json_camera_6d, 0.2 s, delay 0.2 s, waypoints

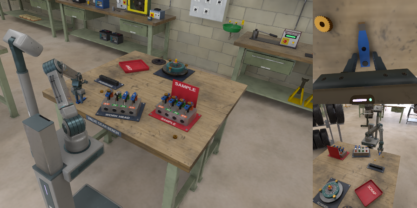R -633 -25 1920, -6 84 55, 86 32 -39, 41. Base. Camera 2050, 6 -83 -55
{"arm": {"position": [-0.633, -0.025, 1.920], "rotation": [0.502, -0.449, 0.739, 0.863, 0.317, -0.394], "gripper": 0.041}, "base": [0.000, 0.000, 0.000]}

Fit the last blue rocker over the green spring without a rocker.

{"arm": {"position": [-0.634, -0.025, 1.921], "rotation": [0.502, -0.448, 0.740, 0.863, 0.315, -0.395], "gripper": 0.014}, "base": [0.000, 0.000, 0.000]}
